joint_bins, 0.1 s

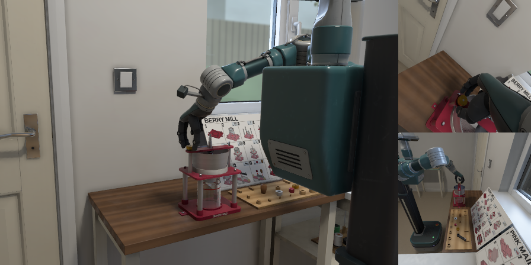R joints 113 20 -108 115 68 -71 94, 491 70 224, -1 0 -100, 99 12 -1, 32, tips 15 24 124, 24 70 126, 6 71 125, -10 41 65, -21 39 60. Torso joints 668. Base. Camera -410 549 445, 86 -49 -18, -49 -87 2

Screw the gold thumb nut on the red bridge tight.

127 136 126 127 135 152 88 85 128 128 128 128 128 128 128 128 128 128 128 128 128 128 128 128 128 128 128
